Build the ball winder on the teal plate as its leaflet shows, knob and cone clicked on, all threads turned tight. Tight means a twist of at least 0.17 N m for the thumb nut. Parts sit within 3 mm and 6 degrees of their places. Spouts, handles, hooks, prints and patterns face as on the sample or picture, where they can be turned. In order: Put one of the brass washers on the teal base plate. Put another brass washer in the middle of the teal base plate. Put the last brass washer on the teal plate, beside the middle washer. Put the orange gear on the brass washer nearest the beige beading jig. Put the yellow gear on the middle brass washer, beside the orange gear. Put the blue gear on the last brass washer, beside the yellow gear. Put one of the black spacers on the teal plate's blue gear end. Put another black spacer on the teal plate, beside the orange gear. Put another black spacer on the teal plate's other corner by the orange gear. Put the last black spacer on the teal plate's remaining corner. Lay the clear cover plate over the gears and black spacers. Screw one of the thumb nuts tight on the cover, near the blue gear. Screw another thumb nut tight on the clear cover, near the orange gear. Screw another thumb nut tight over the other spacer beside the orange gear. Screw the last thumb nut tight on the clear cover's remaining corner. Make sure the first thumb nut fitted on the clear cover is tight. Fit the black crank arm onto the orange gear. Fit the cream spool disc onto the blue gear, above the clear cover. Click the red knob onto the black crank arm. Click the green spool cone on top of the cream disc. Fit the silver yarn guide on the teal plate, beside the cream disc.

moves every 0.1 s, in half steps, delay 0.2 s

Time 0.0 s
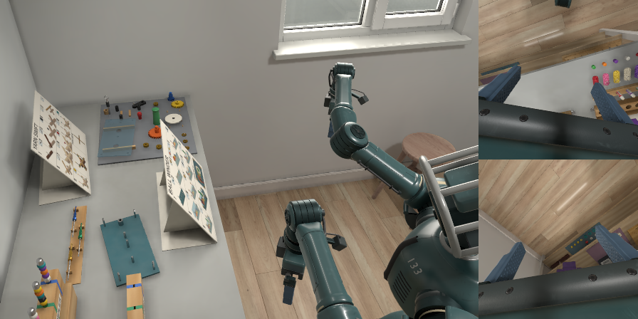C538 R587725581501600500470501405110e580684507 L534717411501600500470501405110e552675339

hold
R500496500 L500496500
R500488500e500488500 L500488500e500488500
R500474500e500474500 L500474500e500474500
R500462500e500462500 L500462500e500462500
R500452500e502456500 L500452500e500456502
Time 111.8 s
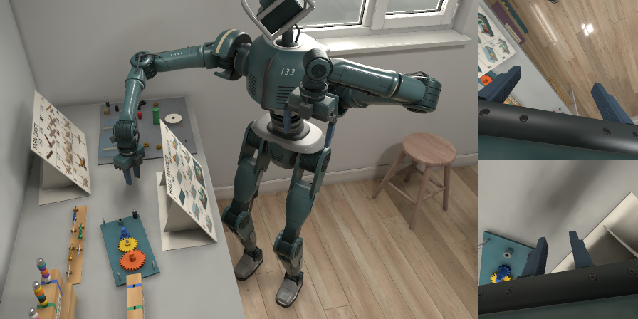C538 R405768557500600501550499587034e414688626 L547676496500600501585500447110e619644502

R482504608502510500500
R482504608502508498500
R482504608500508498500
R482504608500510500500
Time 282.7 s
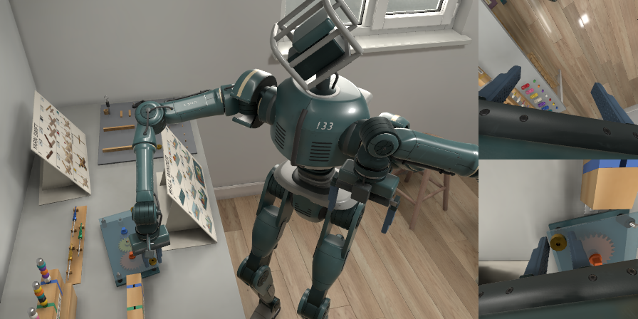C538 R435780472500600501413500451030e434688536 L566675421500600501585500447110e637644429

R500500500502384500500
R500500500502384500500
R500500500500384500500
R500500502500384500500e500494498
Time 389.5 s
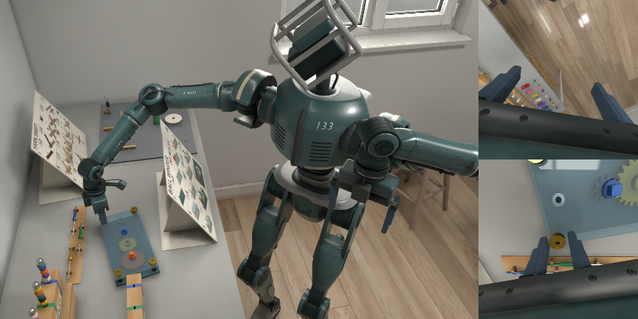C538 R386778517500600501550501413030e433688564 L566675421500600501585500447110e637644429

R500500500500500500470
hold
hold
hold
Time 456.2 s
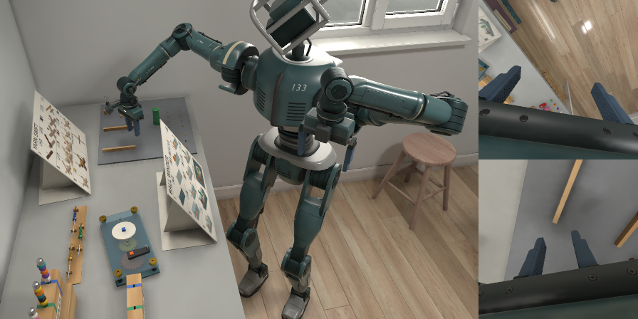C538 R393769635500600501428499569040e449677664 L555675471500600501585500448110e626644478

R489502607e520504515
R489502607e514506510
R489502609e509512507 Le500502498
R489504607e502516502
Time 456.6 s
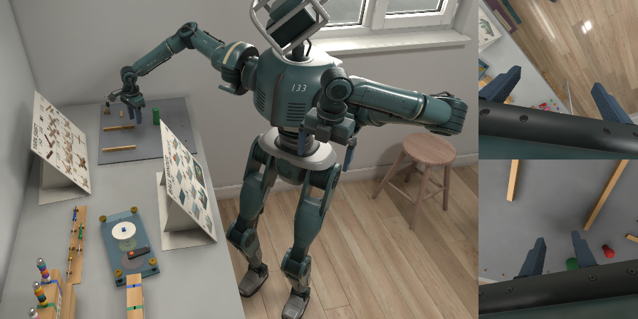C538 R391769657500600501428500569040e454678668 L555675471500600501585500448110e626644478

R490508600e493524497
R491514590e487528492
R491520566e484528488
R496522541
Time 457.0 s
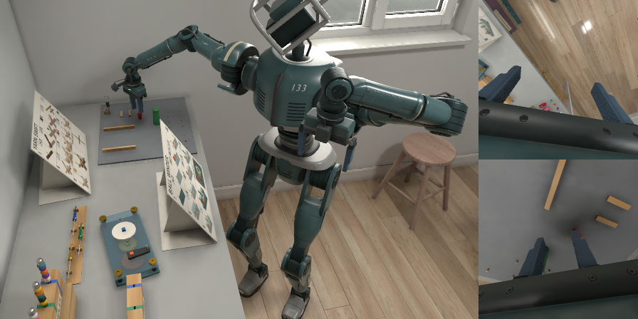C538 R389770679500600501428500569040e455681669 L555675471500600501585500448110e625644478

R496514517
hold
hold
hold
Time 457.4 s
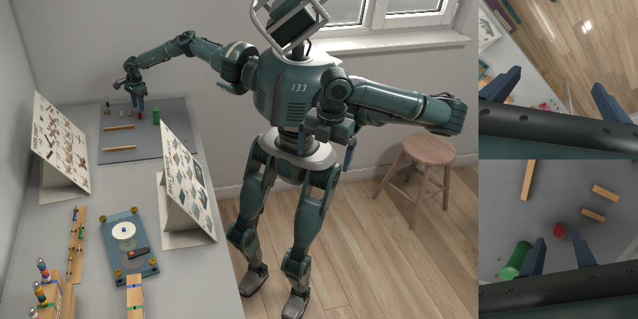C538 R388774686500600501428499569040e452686667 L555675471500600501585500448110e625644478

R500500502
R500502502
R502514502
R502528502
R500536502
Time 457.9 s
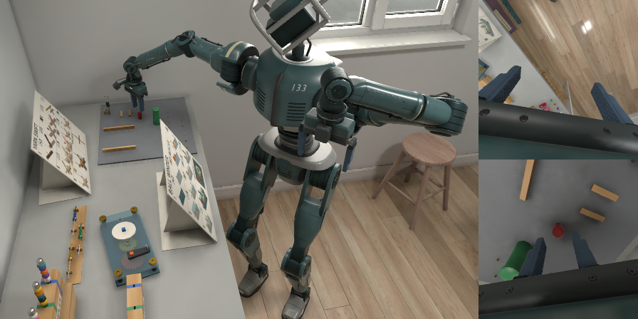C538 R388774687500600501428499569040e452686667 L555675471500600501585500448110e625644478

R498536500e490532489
R498532500e495536491
R500526500e495530493
R500514500e499516496
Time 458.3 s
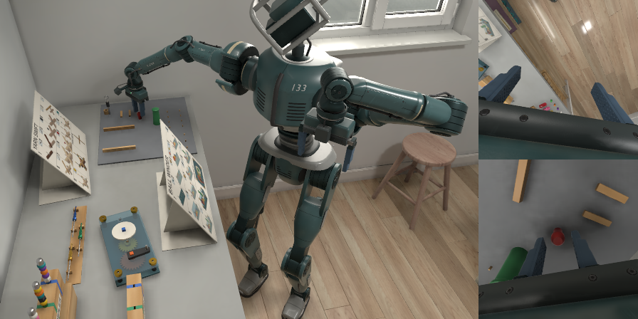C538 R389782687500600501428499569040e451690665 L554675471500600501585500448110e625644478

R500504500
hold
R500500500500500500460
hold
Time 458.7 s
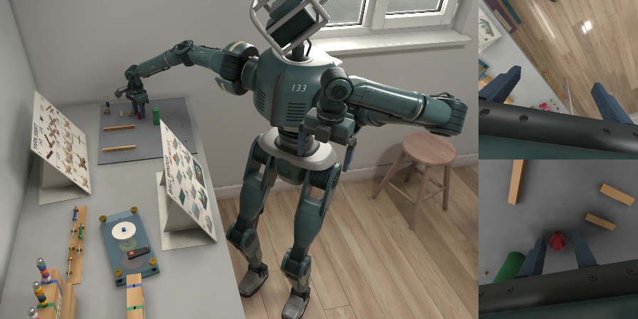C538 R389784687500600501428499569040e451694664 L555675471500600501585500448110e625644478

hold
hold
hold
hold
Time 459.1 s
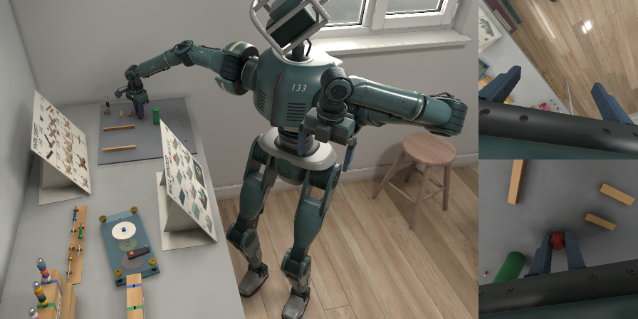C538 R389784687501600501428499569021e451694664 L555675471500600501585500448110e625644478

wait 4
R502500498
hold
hold
hold
R502480486
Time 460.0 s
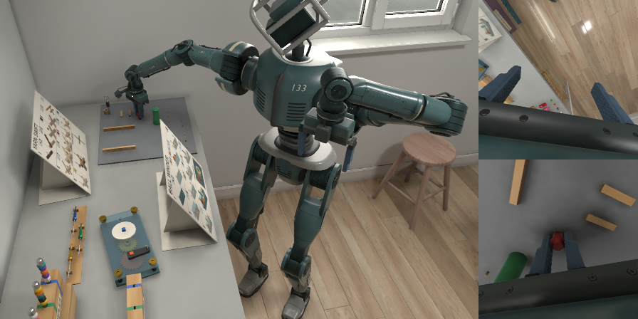C538 R389784686500600501428499569020e451694664 L555675471500600501585500448110e625644478

R505458465
R509450434
R514458411
R513466395
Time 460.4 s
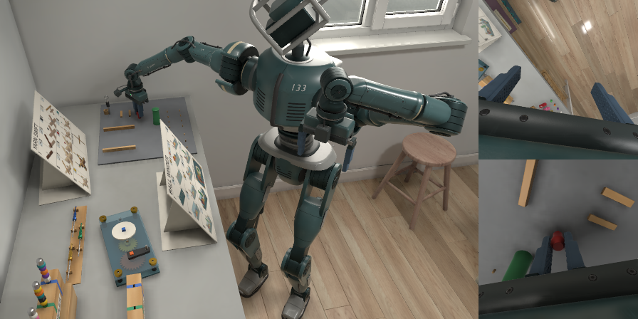C538 R389780683500600501428499569020e453689666 L554675471500600501585500448110e625644478

R513472393e509474507
R515476391e500486502
R515478391
R515480391
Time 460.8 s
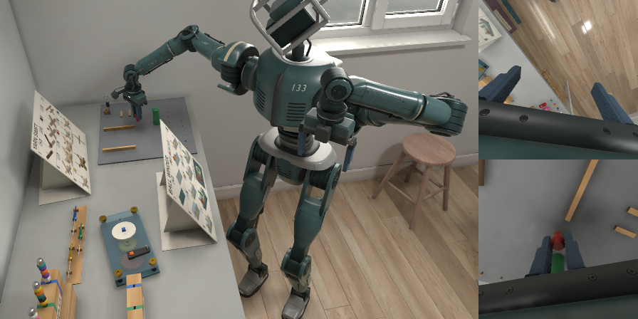C538 R391772664500600502428499569020e456681669 L555675471500600501585500448110e625644478

R515480391
R515480393
R515478393e471500480
R515478393e468504474
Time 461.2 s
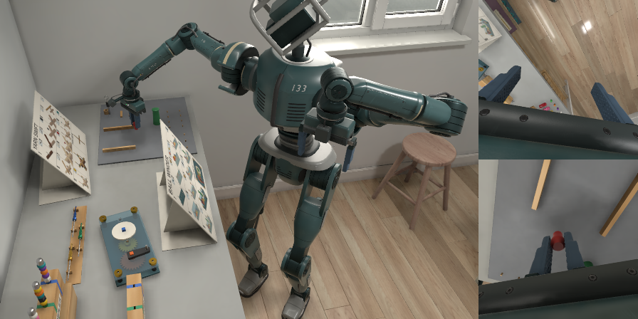C538 R394768641500600502428499569020e453678668 L555675471500600501585500448110e625645478

R515480391e465508471
R517480391
R517480393
R519478392
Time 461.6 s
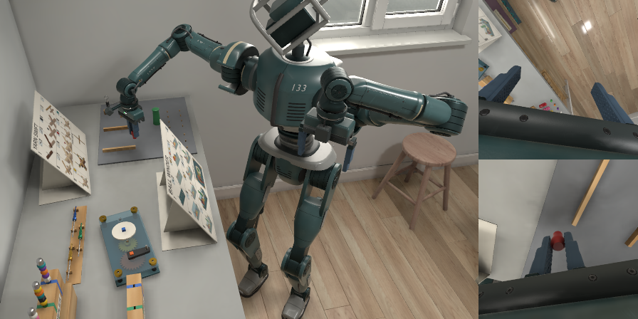C538 R396764618500600501428499569020e447678663 L555675471500600501585500448110e625644478

R521478392
R523480394
R523480394
R525478393
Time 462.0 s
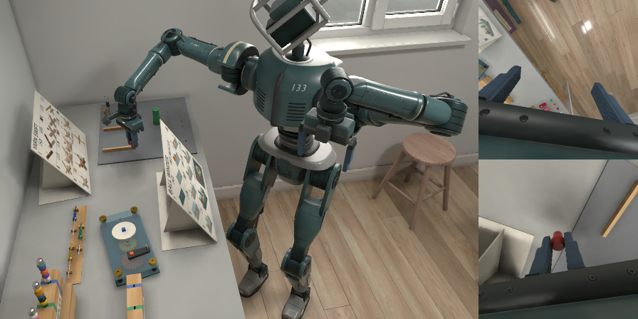C538 R400759595500600501428499569020e437679653 L555675471500600501585500448110e625644478

R527478393
R527480395
R527480395
R527478395e467492414
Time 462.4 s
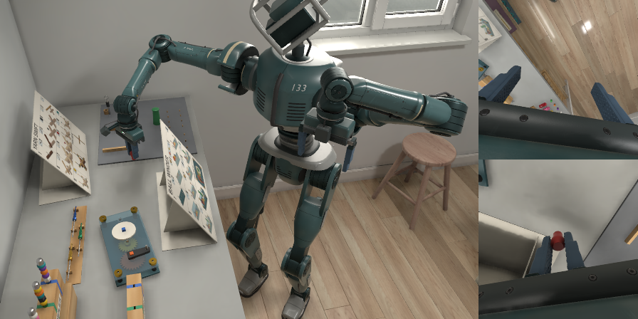C538 R405755572500600501428499569020e428679639 L554675471500600501585500448110e625644478

R527478395e471488409
R527478395
R529480395
R529478395498500500500
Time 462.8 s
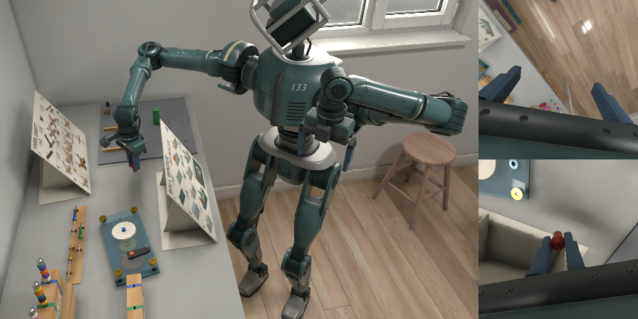C538 R411751550501600501428499569020e421678621 L554675471500600500585500448110e625644478

R529480395
R527480395
R527480395
R527480395
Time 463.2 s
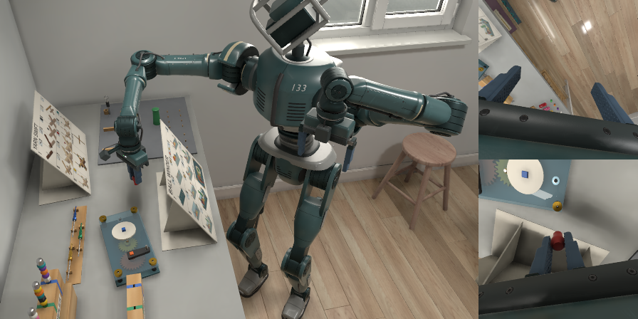C538 R416747528500600501428500569020e419677600 L554675471500600501585500448110e625644478

R529484395e528492397
R529498395e536500396
R528516397e544510397
R525544409
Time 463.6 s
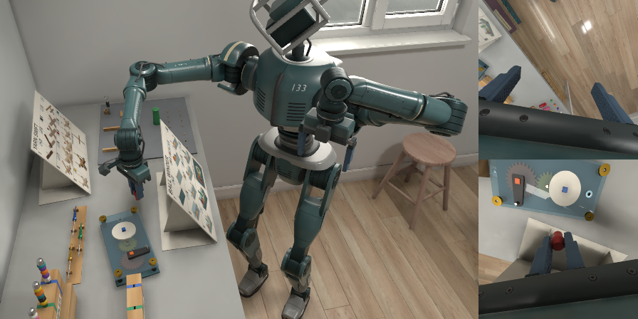C538 R422743506501600501428500569020e423677579 L554675471500600500585500448110e625644478

R520568424
R513586450
R506590473
R501576490
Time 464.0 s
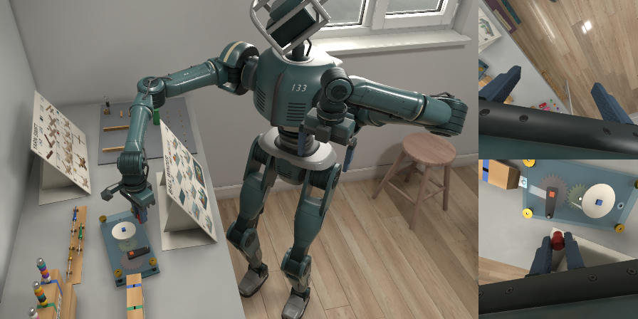C538 R427751487500600501428499569020e433681559 L555675470500600501585500448110e625644478

R500554498
R500528500
hold
R498502500
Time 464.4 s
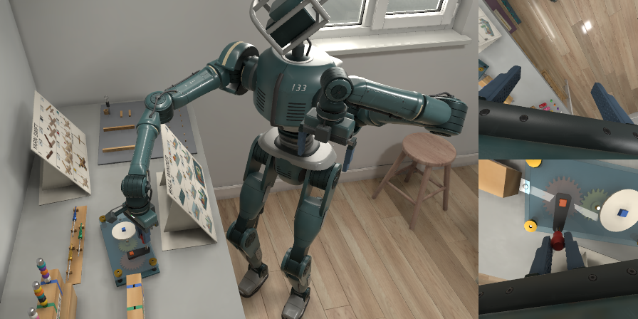C538 R428766483500600501428499569020e438690553 L554675471500600501585500448110e625644478

hold
hold
hold
R502502502502500502500
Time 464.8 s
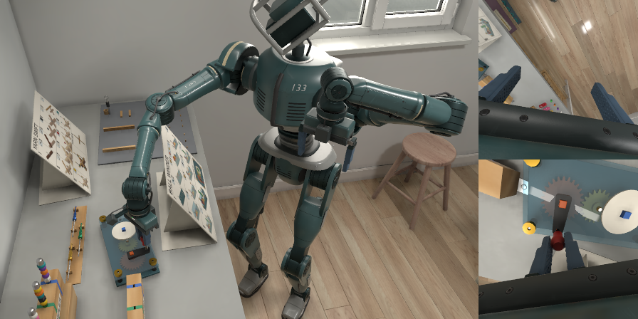C538 R428768483500600501428499569020e439691553 L554675471500600501585500448110e625644478

R505508503
R504510501502500502500
R502512502
R500510500
R500510500
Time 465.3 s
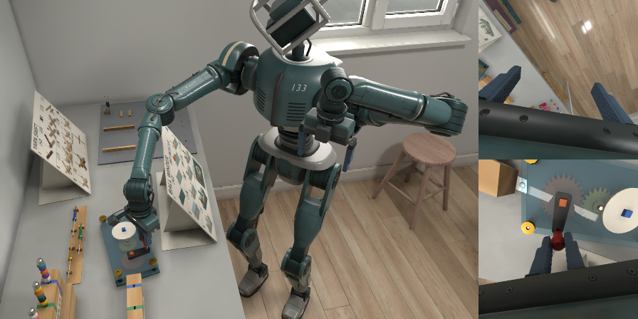C538 R428769483499600502428498569020e439691553 L555675471500600501585500448110e625644478

R500510500
R500512500
R500512500
R500510500
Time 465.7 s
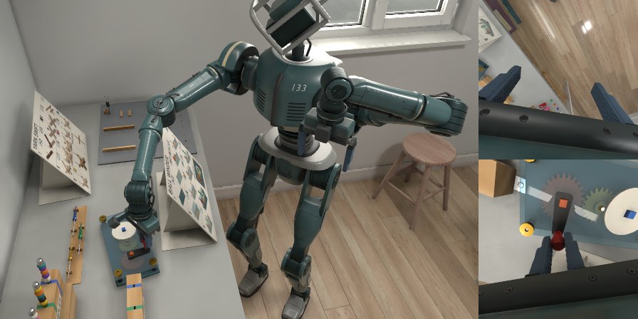C538 R428771483499600502428498569020e440692552 L555675471500600501585500448110e625644478

R500510500
R500510500
hold
R500502500
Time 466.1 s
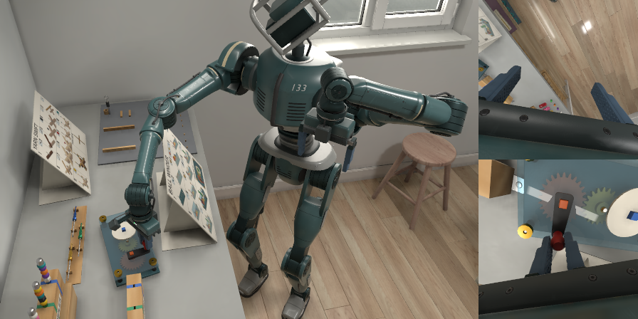C538 R428773484499600502428497569020e441694552 L555675471500600501585500448110e625644478

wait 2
R500504500
R500508500
R500512500
R500514500
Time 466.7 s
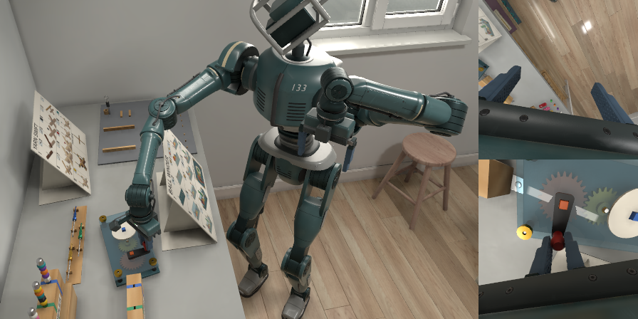C538 R429774484499600502428497569020e441694552 L555675471500600501585500448110e625644478

R500518500
R500520500
R500520500
hold
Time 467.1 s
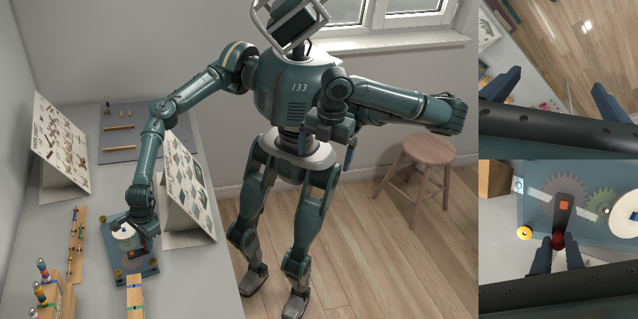C538 R429774483498600502428497569020e441694552 L555675471500600500585500448110e625644478

hold
R500508502
R500500502502500500510
R500498502
R500496500500500500500
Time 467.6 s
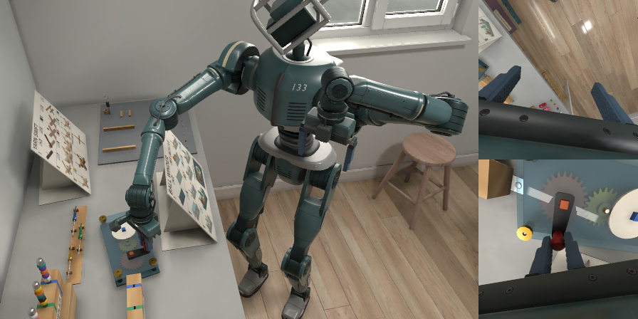C538 R429774483498600502428497569020e441694552 L555675471500600501585500448110e625644478

hold
R500496500
R500478498
R500452500500500500522
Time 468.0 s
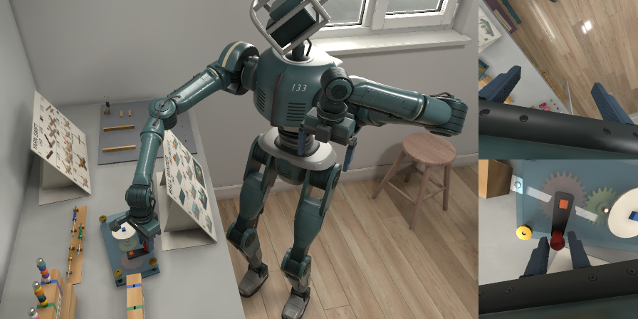C538 R429774484498600503428497569030e441694552 L555675471500600501585500448110e625644478

R499422504
R496404513
R492396525
R488400544
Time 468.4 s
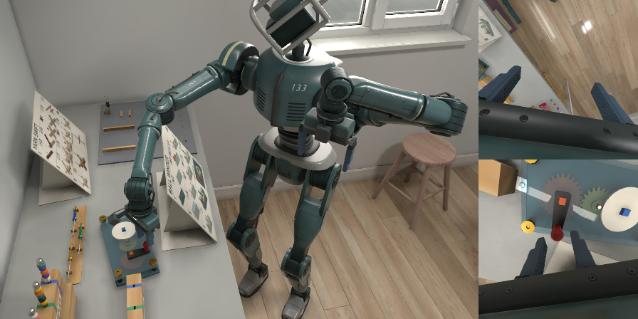C538 R428765484498600502428497569042e438689554 L555675471500600501585500448110e625644478

R481418567
R476440588500500498500
R472468603
R471488609
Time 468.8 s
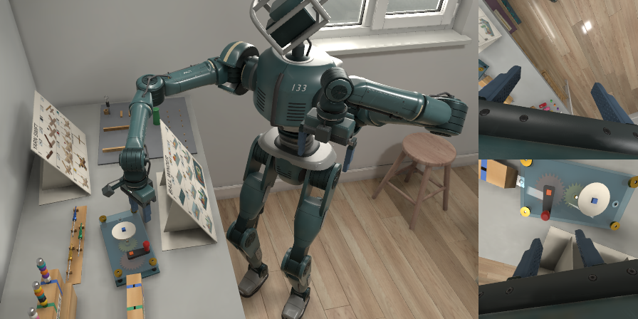C538 R426745492498600502428498569052e429678565 L555675470500600501585500448110e625644478

R469504611e470492603
R469512609
R469514609
R469514611
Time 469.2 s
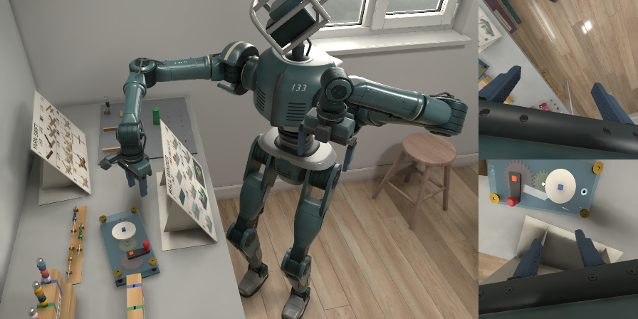C538 R421740514499600501428498569052e421675587 L554675471500600501585500448110e625644478

R469514611
R471514609
R471514609
R469514609
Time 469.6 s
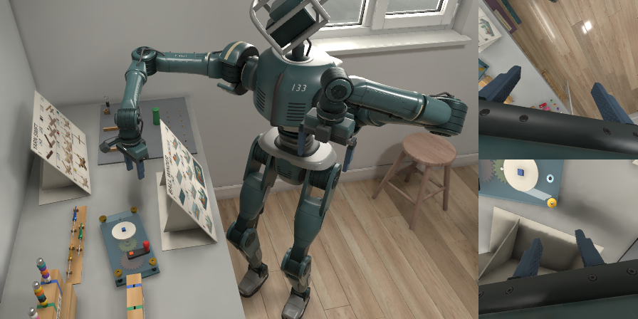C538 R414743537499600501428499569052e419676610 L554675471500600501585500448110e625644478

R469514609
R469514609
R473512611
R475512611500500498500
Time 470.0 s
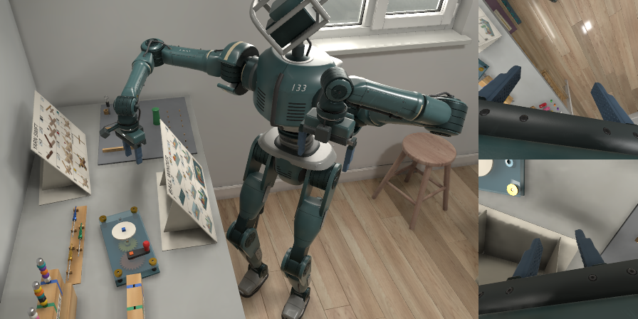C538 R409746560500600502428499569052e424678631 L554675471500600501585500448110e625644478

R480512612
R482514612e559508572
R488514613e563510572
R492514612
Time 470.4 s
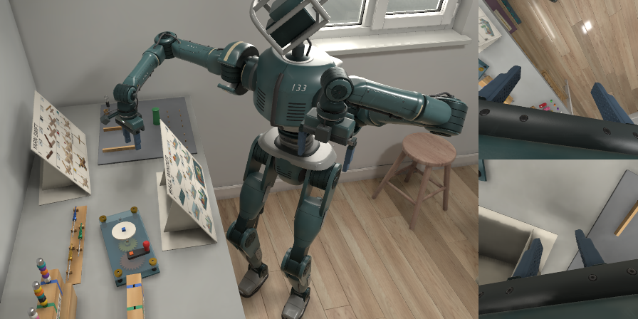C538 R404748584500600501428500569052e434679649 L555675471500600501585500448110e625644478

R498514613
R500514613
R504512615e570500549
R508512614e571502544
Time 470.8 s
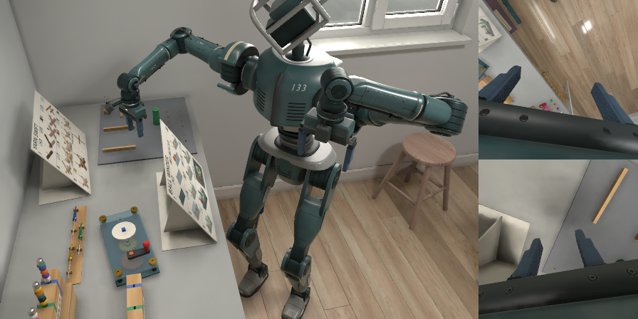C538 R402751608500600501428500569052e448680664 L554675471500600501585500448110e625644478

R510512614e568504537
R512514613e565502531
R512514611e560498526
R512514611e551498519
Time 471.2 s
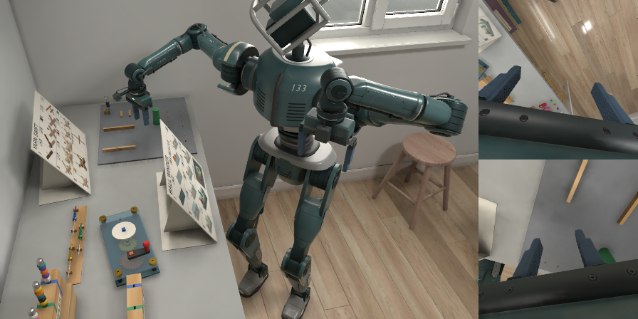C538 R404754632500600501428500569052e463680673 L555675471500600501585500448110e625644478

R512514613e551500517
R512516611e542506512
R511520607e534506509
R510522596500500498500e523510505
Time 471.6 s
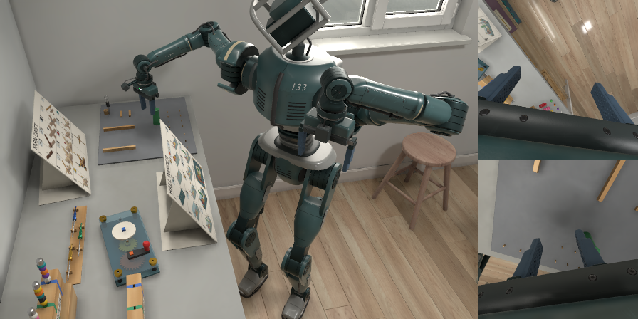C538 R407756655500600501428500569052e474680678 L555675471500600501585500448110e626644478

R508526572
R504526544
R503518520
hold
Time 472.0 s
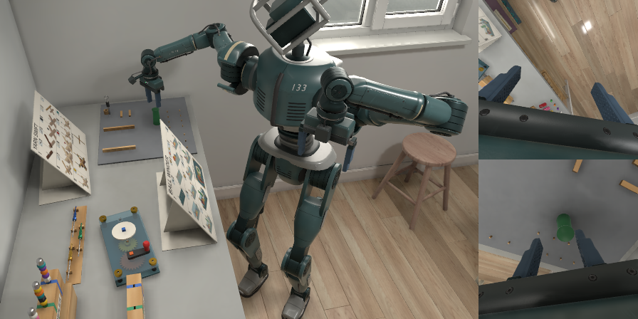C538 R410761675501600500428501569052e479682679 L554675471500600501585500448110e625644478

hold
hold
R496514499
R494528499
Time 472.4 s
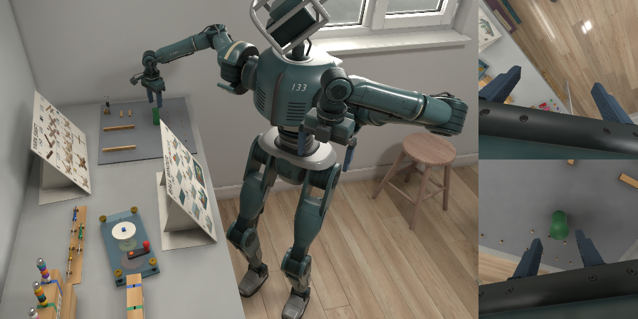C538 R410763678501600501428500569052e480683679 L555675471500600501585500448110e626644478

R496538499
R498540500
R500540500500500502500
R500540500e497524496
